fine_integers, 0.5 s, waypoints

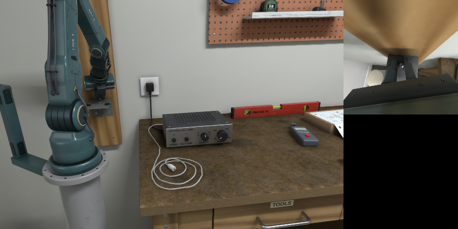R 332 221 1001, 39 51 -77, 79 -61 0, 19. Camera -396 -538 1271, 82 46 -34, 48 -88 -3
33206,22082,100108,-24201,-11979,-8775,1916

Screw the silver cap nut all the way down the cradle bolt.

33189,22078,100136,-19382,-17155,-7045,1916
